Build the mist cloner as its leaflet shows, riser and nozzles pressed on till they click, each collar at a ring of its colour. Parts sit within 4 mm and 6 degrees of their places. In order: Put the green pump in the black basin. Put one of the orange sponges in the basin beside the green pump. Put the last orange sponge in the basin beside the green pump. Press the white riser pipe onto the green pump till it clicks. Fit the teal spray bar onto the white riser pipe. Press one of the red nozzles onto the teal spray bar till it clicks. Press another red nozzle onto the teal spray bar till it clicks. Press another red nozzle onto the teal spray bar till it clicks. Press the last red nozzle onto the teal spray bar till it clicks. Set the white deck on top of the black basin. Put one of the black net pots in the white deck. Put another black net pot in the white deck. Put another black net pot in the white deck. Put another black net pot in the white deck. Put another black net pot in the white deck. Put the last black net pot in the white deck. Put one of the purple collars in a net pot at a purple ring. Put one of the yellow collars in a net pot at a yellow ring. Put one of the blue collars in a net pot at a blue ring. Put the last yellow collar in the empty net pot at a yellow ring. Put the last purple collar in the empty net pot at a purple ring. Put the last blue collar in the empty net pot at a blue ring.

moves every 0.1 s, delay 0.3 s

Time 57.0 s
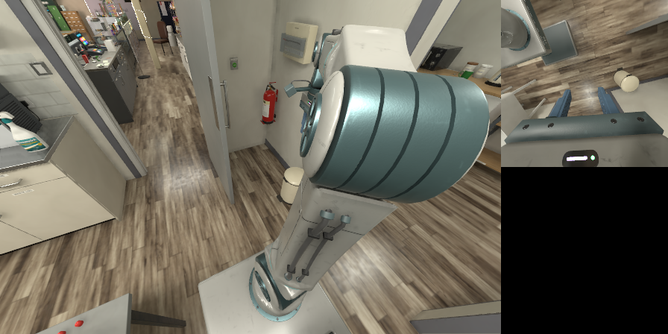C545 R544581365500600500477500597051e522521280

B547501542
B551502547
B554502551
B557503554
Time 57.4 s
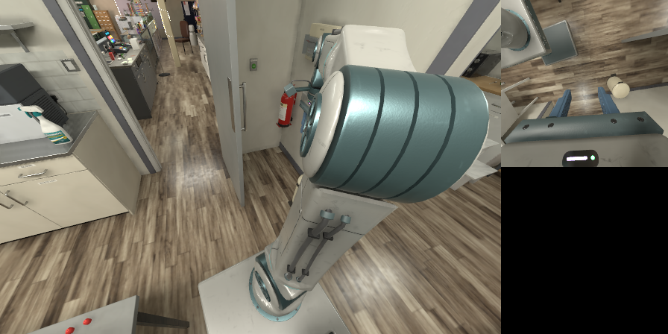C545 R544581365500600500477500597051e521521282

R499500500 B561503555
B564503558
B567504560
B569504563
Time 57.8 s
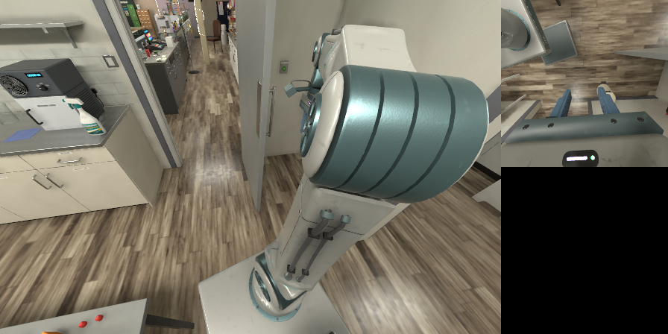C545 R544581365500600500477500597051e520521283

B571504564
B572504565
B574505568
B575505569
